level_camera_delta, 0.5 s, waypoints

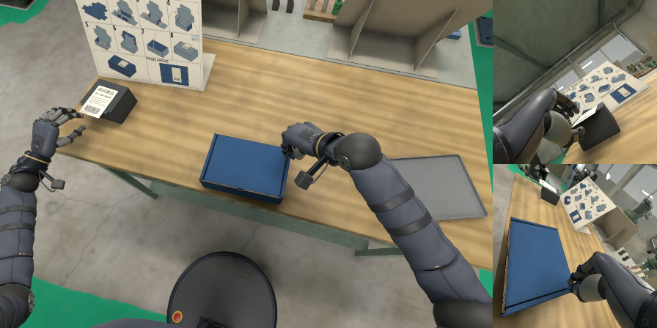R 110 548 261, -5 100 7, -59 -8 81, 0, tips 14 42 124, 21 51 126, 4 49 125, -12 51 122, -27 53 109. L -520 588 389, 29 53 80, -18 85 -49, 27, tips 15 -26 124, 21 -68 126, 4 -68 125, -12 -68 122, -27 -70 109. Base. Camera 1527, -1 92 39, 100 1 0

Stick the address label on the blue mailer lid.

R500500500t501502499i500497499m500499499r500500500l500501500 L515512540500500500501t500500500i500501499m500500500r500499500l500500500 B500500500
